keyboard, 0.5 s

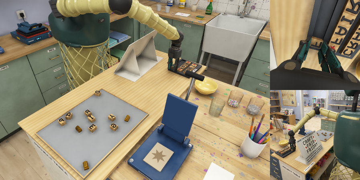R 280 733 1208, 0 100 0, 76 0 -65, 33. Base. Camera 770, 0 62 79, 100 0 0

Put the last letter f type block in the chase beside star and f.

> r4 s1 z15
